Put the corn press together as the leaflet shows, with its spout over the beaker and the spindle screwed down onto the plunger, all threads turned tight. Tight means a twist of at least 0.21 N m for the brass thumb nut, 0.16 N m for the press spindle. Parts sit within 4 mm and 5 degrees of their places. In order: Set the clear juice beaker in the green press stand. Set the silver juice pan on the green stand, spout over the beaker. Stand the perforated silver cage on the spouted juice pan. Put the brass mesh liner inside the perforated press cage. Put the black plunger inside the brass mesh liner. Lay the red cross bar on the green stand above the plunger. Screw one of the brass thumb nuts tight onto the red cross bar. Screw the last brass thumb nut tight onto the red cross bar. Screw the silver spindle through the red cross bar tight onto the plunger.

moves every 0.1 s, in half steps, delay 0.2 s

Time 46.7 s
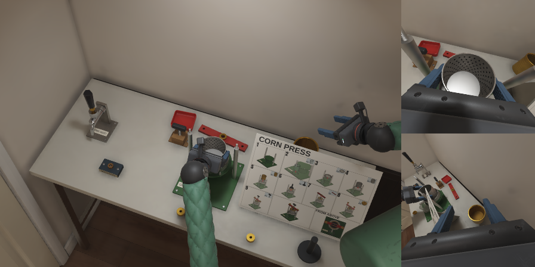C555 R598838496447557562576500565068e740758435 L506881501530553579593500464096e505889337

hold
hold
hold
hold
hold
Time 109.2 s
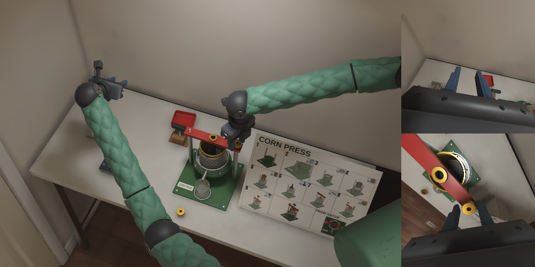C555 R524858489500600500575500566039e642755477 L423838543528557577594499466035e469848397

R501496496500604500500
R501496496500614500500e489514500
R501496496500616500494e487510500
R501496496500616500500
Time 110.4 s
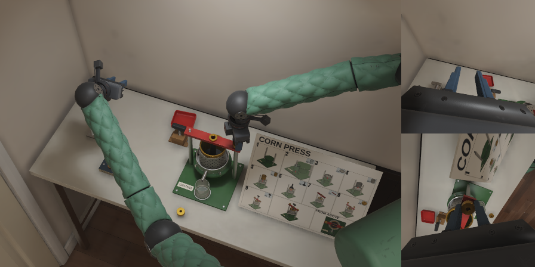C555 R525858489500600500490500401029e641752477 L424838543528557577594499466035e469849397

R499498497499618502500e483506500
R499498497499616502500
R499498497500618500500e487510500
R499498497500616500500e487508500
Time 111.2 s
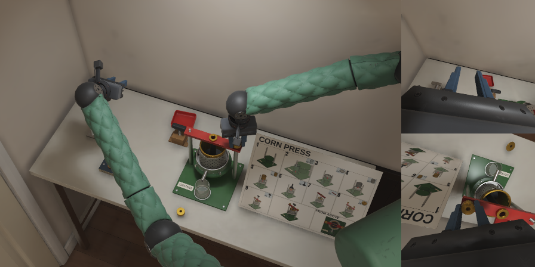C555 R525858489500600500402500519029e640749477 L424838543528557577594499466035e469848397

R501498498500616500500
R501498498500606500510e487506500
R501496498500532500500
R501496498500446500500e491520501
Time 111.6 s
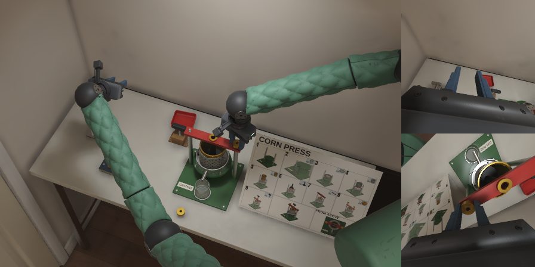C555 R525858489500600500439500580029e639748477 L423838543528557577594499466035e469848397

R503498497500396500500e497526501
R503498497501384503500e497524501
R503498497499384502500
R503496499500384500500e489518500
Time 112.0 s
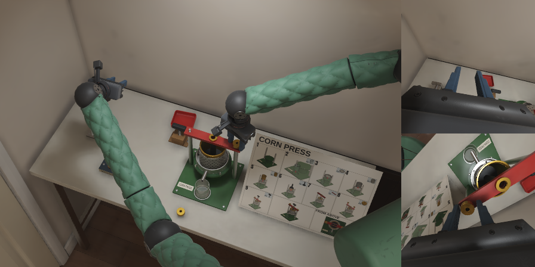C555 R524858489500600500415500553039e640749477 L423838543528557577594499466035e469848397

R503498497502384501500
R501496498502382501500e491522501
R503496499500384500500e491522501
R503496499500382500500
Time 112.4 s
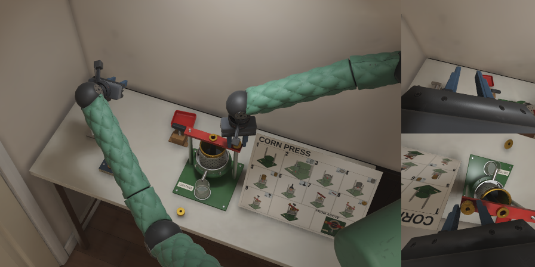C555 R525858489499600500404499473039e641751477 L424838543528557577594499466035e469848397

R503498497500384500500e489518500
R503496497502382501500
R503496499502384501500e489516500
R503500497500386500500
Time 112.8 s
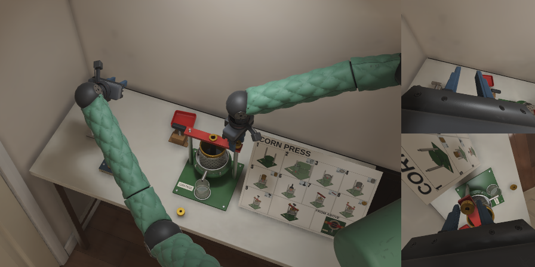C555 R525858489500600500456500410039e641751477 L423838543528557577594499466035e470848397

R503496499500386500500e489518500
R503496499500384500500
R503496499502382501500e489516500
R503500497500384500500
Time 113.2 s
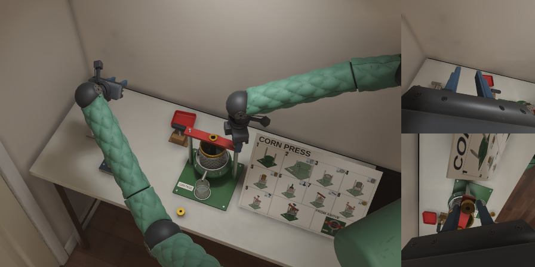C555 R525858489500600500546500411039e641753477 L423838543528557577594499466035e469848397

R503496499500382500500e489518500
R503498497500382500500e489518500
R503496499501384503500
R503498497501386503500e491516501 Le497488514
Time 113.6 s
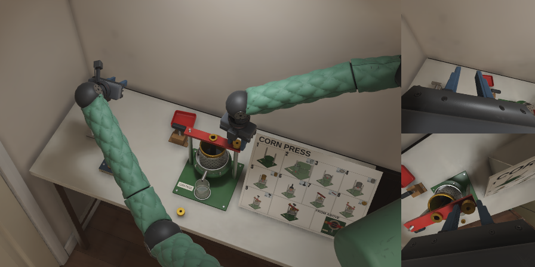C555 R525858489500600499594500465039e641754477 L423838543528557577594499466035e470847397

R503496499500384500500
R501496498500400500500
R501496498500422500500e492514499
R503498497502456501500
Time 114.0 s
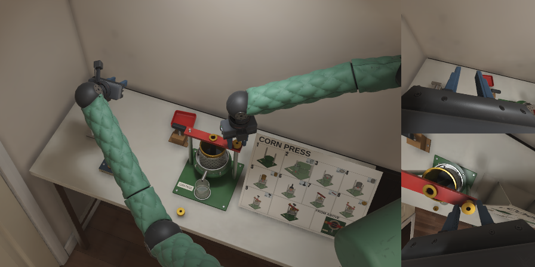C555 R525858489500600500590500544039e642755477 L424838543528557577594499466035e469848397

hold
R503496499
hold
R503496499500502500485
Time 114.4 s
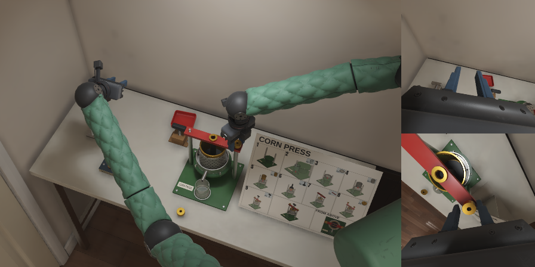C555 R524858489500600500575500566039e642754477 L423838543528557577594499466035e469848397

R503496499500518500500
R503496499500544500500
R503498497500574500500e489514500
R502498494499600502500e487508500
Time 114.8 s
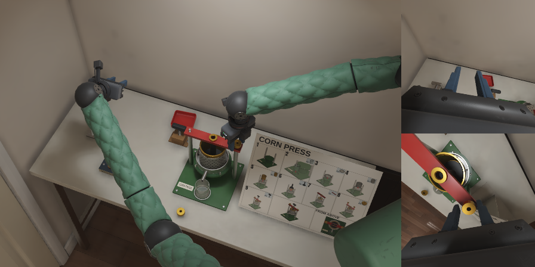C555 R525858490500600500580500560029e642754477 L424838543528557577594499466035e469848397

R502498494499612502500
R502498494498616499493e487510500
R499498496498618499504
R501498498500618500500e489514500
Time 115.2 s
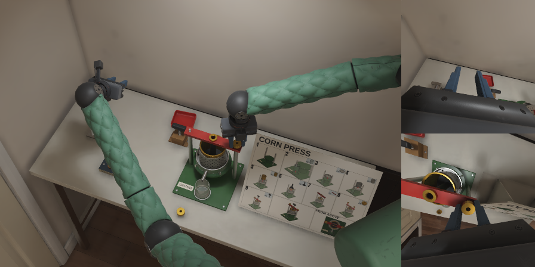C555 R525858489500600500600500494029e642753477 L424838543528557577594499466035e469849397

R501498498500616500500e487512500 Le500480511
R501498498500618500500
R501498498500616500500e487510500
R501498498500616500500
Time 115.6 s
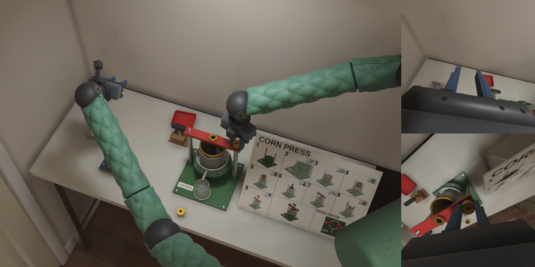C555 R525858489500600500562500421029e641753477 L424838543528557577594499466035e470847397

R501498498500616500500e487508500
R501498496499616502500e487504500
R501498496499618502500
R501498496500618500500e487508500
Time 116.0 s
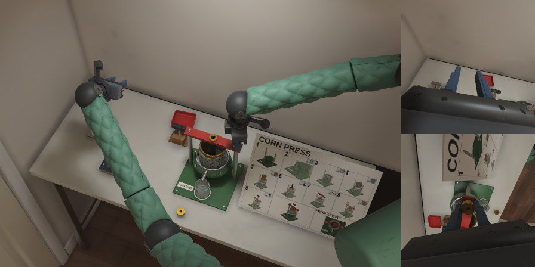C555 R525858489500600500485500401029e641752477 L424838543528557577594499466035e469848397

R501498496500616500500
R501498496500618500500e483508500
R501498496500618500500
R501498496500618500500e483508500
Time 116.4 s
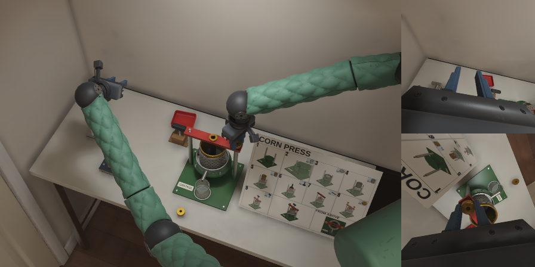C555 R525858489500600500416500445029e640750477 L424838543528557577594499466035e469848397

R501498496499616502500
R499498496499616502500e483508500
R499498496499618502500
R499498496500618500500e481504499
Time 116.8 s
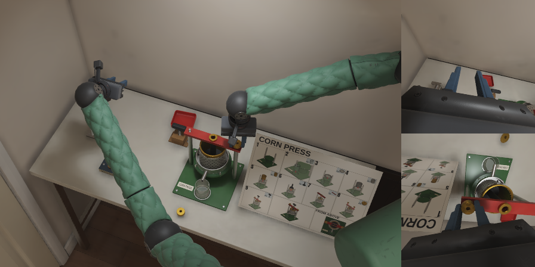C555 R525858489500600500403500525029e640749477 L424838543528557577594499466035e469848397

R499498496500614500510
R499498496499552502500
R499498496499462502500e491518501
R501498496499402502500
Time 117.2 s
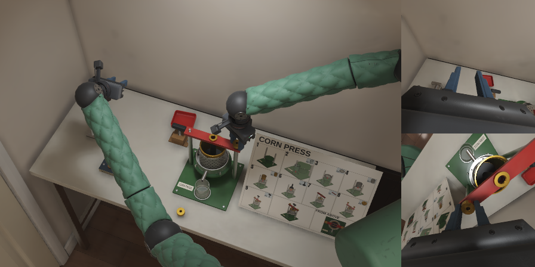C555 R525858489500600500450500587029e639748477 L424838543528557577594499466035e469848397

R503496499500384500500e497524501
R504498499500382500500e497526501
R503496499500382500500e489518500
R505498498500382500500
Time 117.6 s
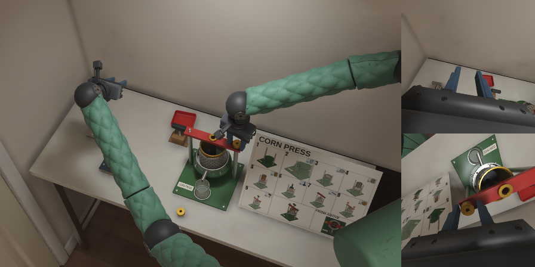C555 R524858489500600500408500538039e640749477 L423838543528557577594499466035e469848397

R503496499500382500500e496522501
R503496499500384500500
R501496498502384501500e489516500
R501500496500386500500
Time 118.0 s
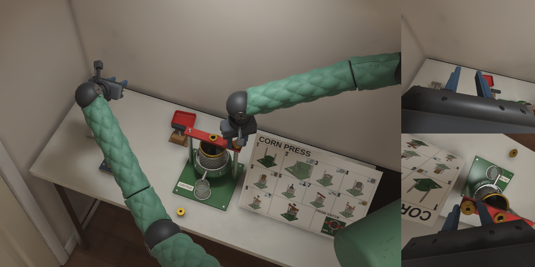C555 R525858489500600500415500447039e640751477 L423838543528557577594499466035e469847397

R501496496500382500500e489520500
R503498497499384502500e496520501
R503496499499382502500
R504498499502384501500e489520500
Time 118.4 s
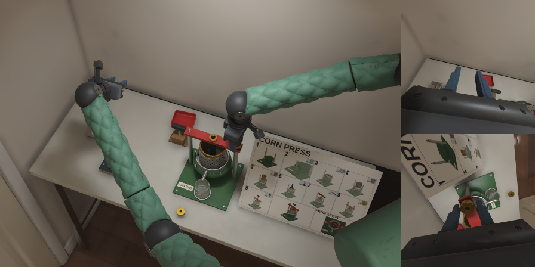C555 R524858489500600500471500404039e641752477 L423838543528557577594499466035e470848397

R503498497502386501500
R503496499502384501500e489516500
R503496499500382500500
R503496499500384500500e487514500
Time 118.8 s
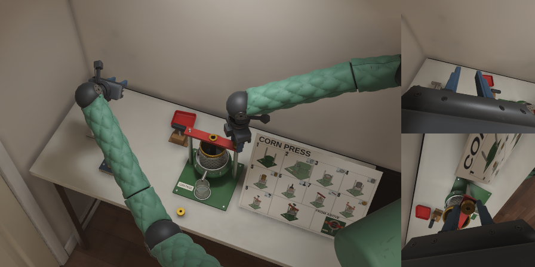C555 R525859489500600500551500414039e642754477 L424838543528557577594499466035e469848397

R503500497500384500500
R503496499502384501500e489516500
R503496499501384503500e491512501 Le498478512
R503496497499384502500
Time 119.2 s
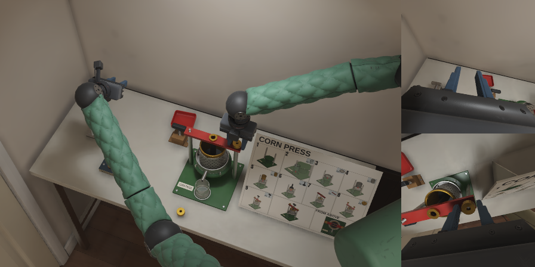C555 R525859489500600500598500480039e642754477 L423838543528557577594499466035e469848397

R503498497500396500500
R503496499502418501500e487514500 Le497488514
R503498499502448501500
R503498497500476500500
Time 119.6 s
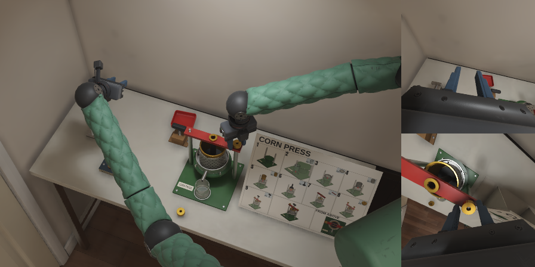C555 R524858489500600500585500553039e642755477 L424838543528557577594499466035e469848397

hold
hold
R503496499500524500485
R503496499500552500500
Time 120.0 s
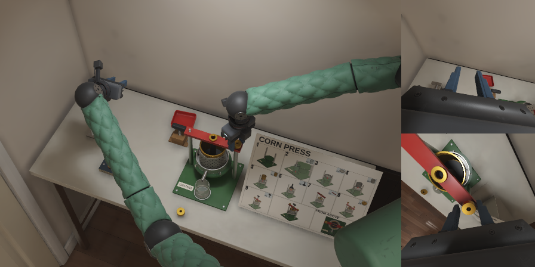C555 R525859489500600500574500567039e642754477 L423838543528557577594499466035e469848397

R503496499500582500500e487512500
R503498497500604500500e487508500
R501498496500616500500
R501498496500616500500e487508500
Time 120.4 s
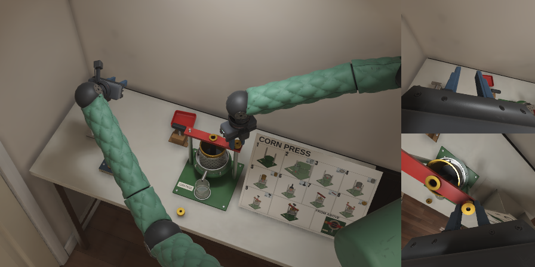C555 R525858489500600500595500530029e642754477 L424838543528557577594499466035e469848397

R499498496500616500494
R499498496500618500500e487510500
R499498496500616500500e487510500
R499498496499616502500
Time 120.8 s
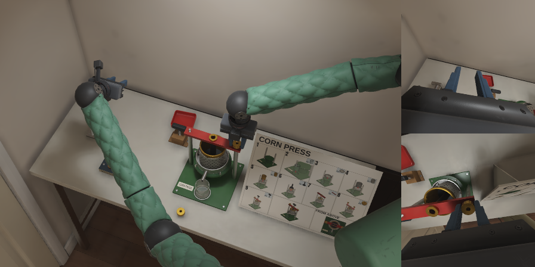C555 R525858489500600500586500450029e642753477 L424838543528557577594499466035e469848397

R499498496499618502500e489510500
R499498496500618500500
R499498497500616500500e485508501 Le500484513
R499498497499616502500e487508500
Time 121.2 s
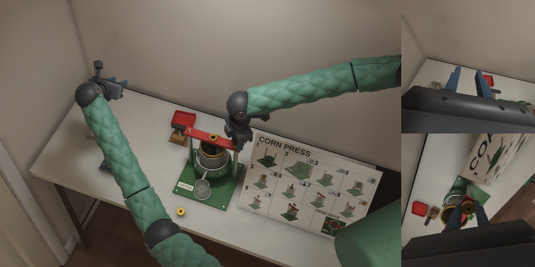C555 R525859489500600500521500402029e641752477 L424838543528557577594499466035e469847397

R499498497499616502500
R499498497499616502500e489512500
R499498497499616502500
R499498497500618500500e487510500
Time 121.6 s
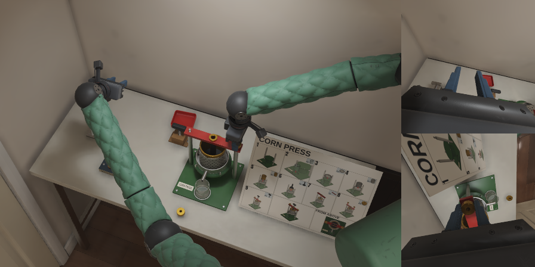C555 R525859489500600500442500419029e641751477 L423838543528557577594499466035e469848397

R499498497500620500500e487510500
R499498497500616500500e487508500
R501498498500618500500e487506500
R501498498500616500500e485502499
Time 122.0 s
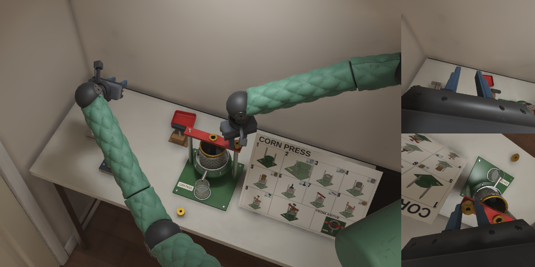C555 R525859489500600500400500499029e640750477 L423838543528557577594499466035e469847397

R501498498500616500500
R501498498500618500500e487506500
R501498498500606500510
R501498498500534500500
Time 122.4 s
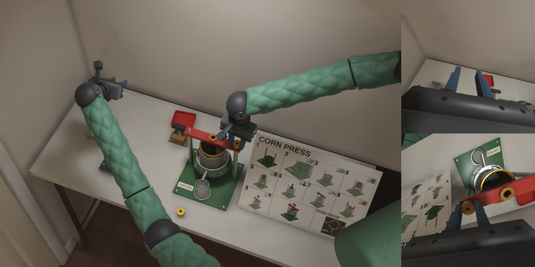C555 R525859489500600500425500566029e639749477 L423838543528557577594499466035e469848397

R501498498500446500500e491522501
R503498497500394500500e496518501
R503496497501384503500
R503496497499384502500e496520501
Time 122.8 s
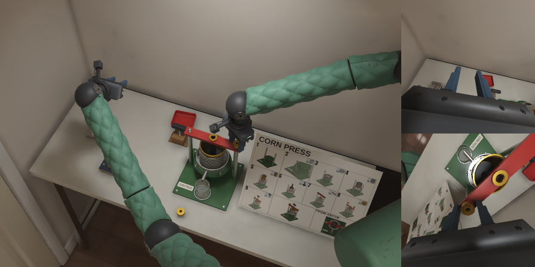C555 R524859489500600500427500569039e639749477 L423838543528557577594499466035e469848397

R504496499500384500500
R503496499502384501500e491520501
R503498499502384501500
R501496498500382500500e489520500
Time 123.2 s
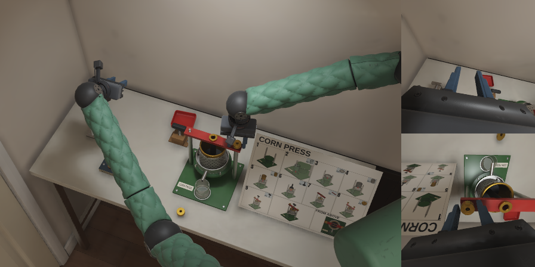C555 R525859489500600500400500493039e640751477 L424838543528557577594499466035e469848397

R501500496500382500500e489522500
R501496496500382500500
R503496499502384501500e489518500
R505498498502382501500
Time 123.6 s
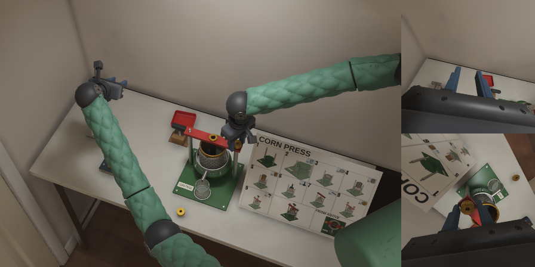C555 R524859489500600500448500415039e641752477 L423838543528557577594499466035e469847397

R503496499500384500500e487514500
R503496499500380500500
R503498499500382500500e489518500
R503498497500388500500
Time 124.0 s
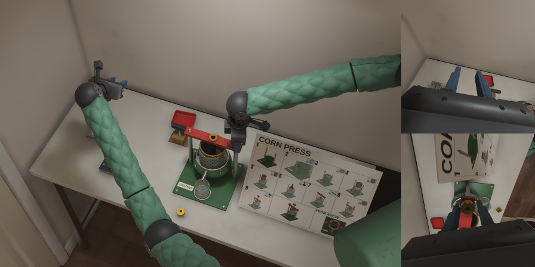C555 R524859489500600500518500402039e641753477 L424838543528557577594499466035e469849397

R503496497502406501500e489516500
R503498497502430501500
R503496499500464500500
hold
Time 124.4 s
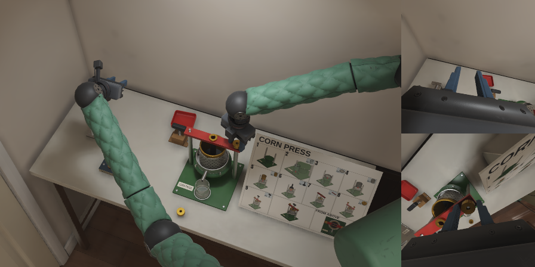C555 R525859489500600500582500442039e642754477 L424838543528557577594499466035e469848397

hold
hold
R503496499502524501485e487508500
R503496499502552501500
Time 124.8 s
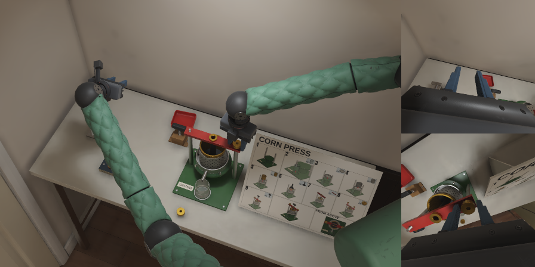C555 R525859489500600499585500447039e641754477 L423838543528557577594499466035e469848397

R503496499500582500500e487506500
R501496498499604502500
R501496498500616500500e487506500
R503496499500620500494
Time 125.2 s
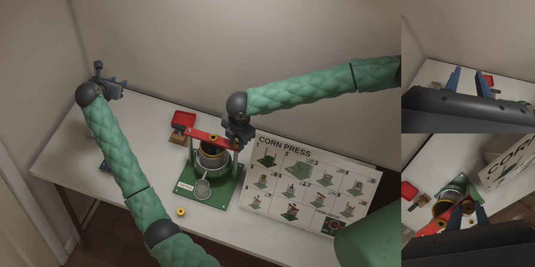C555 R525859489500600500556500417029e641753477 L424838543528557577594499466035e469848397

R503496497500620500500e487508500
R503496497500618500500
R501496496500618500500e487506500
R501496496500618500500
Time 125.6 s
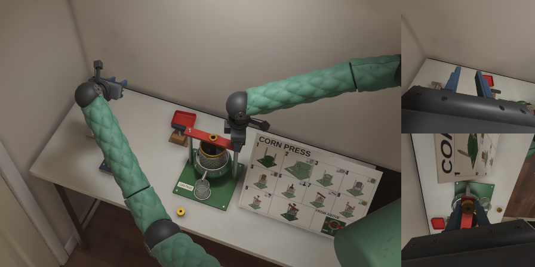C555 R525859489500600500475500403029e641752477 L423838543528557577594499466035e469849397

R501496496500618500500e487506500
R502496494499616502500e487506500
R503496497500458500500 L503494497
hold
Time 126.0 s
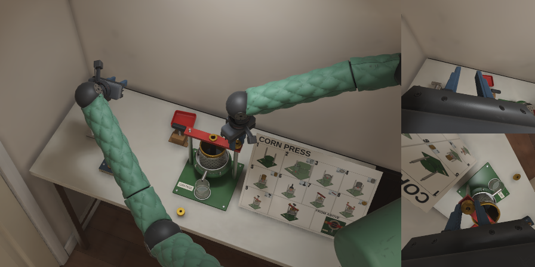C555 R525859490500600500412500453029e640751477 L424838543528557577594499466035e469848397

hold
hold
hold
R501496498500514500490
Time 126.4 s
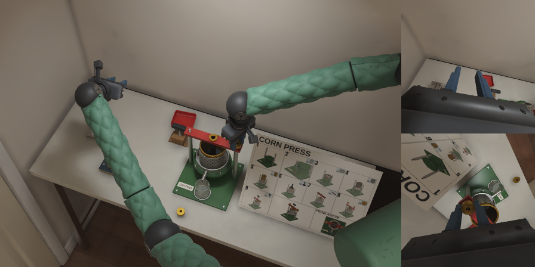C555 R525859489500600500428500430029e641752477 L424838543528557577594499466035e469848397

R501494498500528500500
R501494498500536500500
R501494498500536500500e487506500
R501494498500536500500
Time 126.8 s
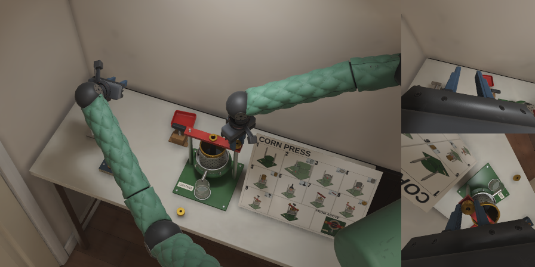C555 R525859489500600500420500440029e641752477 L424838543528557577594499466035e469848397

R501494498500538500500
R501494498502538501500
R501494498501538503500
R501494496499540502500e489510500
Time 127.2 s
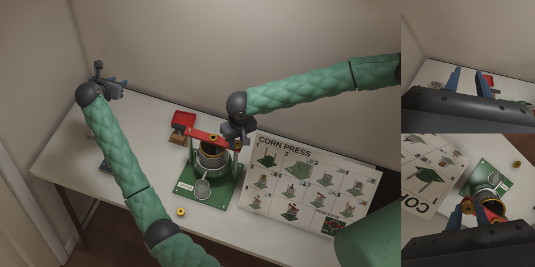C555 R525859489500600500407500462029e640751477 L424838543528557577594499466035e469848397

R501494496500538500500
R501496496500538500500
R501496496500538500500
R501496496499538502500
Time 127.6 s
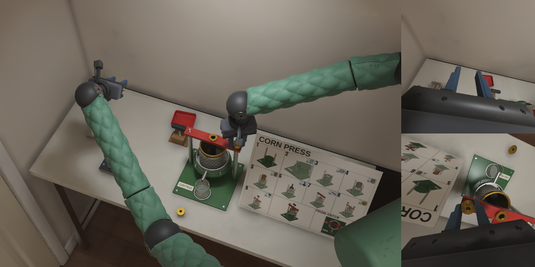C555 R525859490500600500401500487030e640751477 L424838543528557577594499466035e469848397

R501496498499538502500e489512500
R501496498500538500500
R501496498500534500500
R501496496500524500500
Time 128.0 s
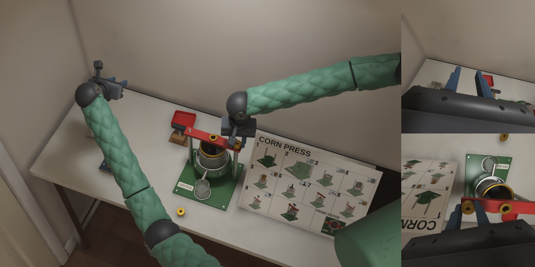C555 R525859489500600500401500514029e640750477 L424838543528557577594499466035e469848397

hold
R501496498
hold
R503496497500500500500
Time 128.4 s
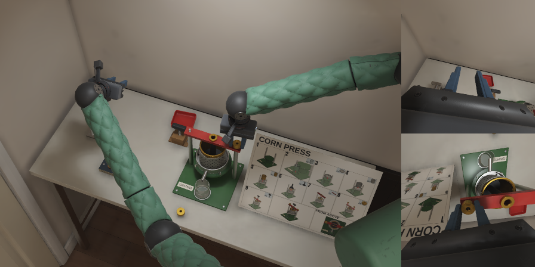C555 R525859489501600500404501526029e640751477 L424838543528557577594499466035e469848397

hold
hold
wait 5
R503496497500500500515
hold
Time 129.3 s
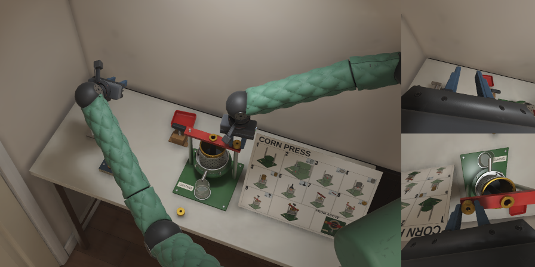C555 R525859489501600500404501526029e640750477 L424838543528557577594499466035e470848397

hold
hold
hold
hold
R503490499 L508502490499502504500
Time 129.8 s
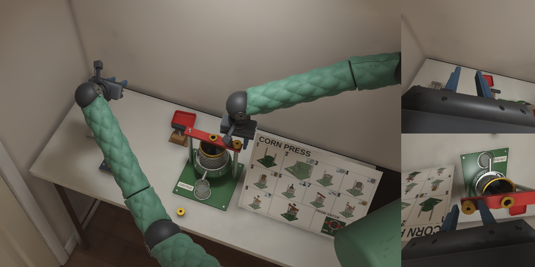C555 R525859489501600500404501526044e640750477 L424838543528557577594499466035e470848397

R501478498501502503500 L516508480495506507504
R503462499501500503500 L524520462491510512500
R504452499502494501500 L532528448489514517506
R510446502506478502500 L544542433485518522500
R516450502509460503500e518476498 L548550426484522526503
